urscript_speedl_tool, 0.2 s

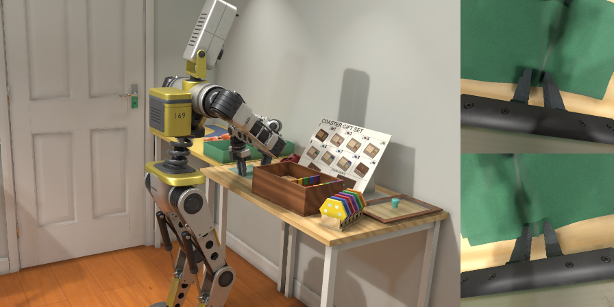R 80 672 2271, 17 98 10, 51 0 -86, 21. L 183 671 2334, -19 98 -11, -52 -1 85, 20. Base. Camera 686, 1 25 97, 100 -4 0

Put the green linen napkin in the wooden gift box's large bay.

speedl(in_tool([-0.001, 0.005, 0.000, 0.02, 0.03, 0.00]), a=5) # right
rq_move(220) # right
speedl(in_tool([0.002, -0.004, 0.003, 0.02, -0.02, 0.01]), a=5) # left
rq_move(221) # left
set_base([0.000, 0.000, 0.00])
